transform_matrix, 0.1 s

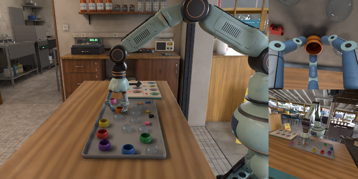R 567 199 24, 0 1 -100, 0 100 1, 34, tips 0 -24 146, 22 13 146, -22 13 146. Base. Camera 177 991 389, 36 -89 -30, -93 -37 -1
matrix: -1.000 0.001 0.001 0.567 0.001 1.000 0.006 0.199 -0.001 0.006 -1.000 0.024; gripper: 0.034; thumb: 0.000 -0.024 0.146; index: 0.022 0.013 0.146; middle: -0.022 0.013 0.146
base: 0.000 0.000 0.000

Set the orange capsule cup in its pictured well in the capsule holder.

matrix: -1.000 0.001 0.001 0.567 0.001 1.000 0.006 0.199 -0.001 0.006 -1.000 0.032; gripper: 0.019; thumb: 0.000 -0.017 0.144; index: 0.013 0.007 0.142; middle: -0.013 0.007 0.142
